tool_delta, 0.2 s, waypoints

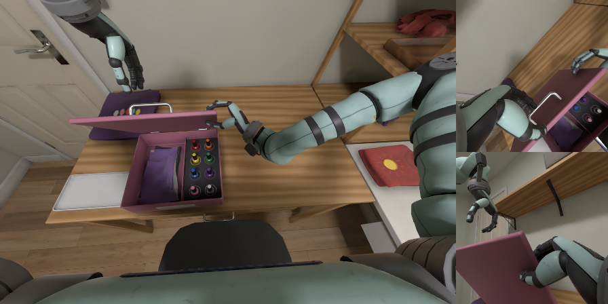R -52 309 305, -94 31 12, -7 -55 83, 15, tips 13 25 105, 18 53 105, 3 53 105. L -191 192 276, 4 91 -42, 8 -42 -90, 32, tips 12 -17 104, 18 -61 105, 4 -62 105. Base. Head -3 52. Camera 590, 1 85 52, 100 -1 0

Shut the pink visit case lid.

R500496501499499498499t499500499i500500500m500500500 L500500500500500500501t500500500i500500500m500499500 B500500500 E499500
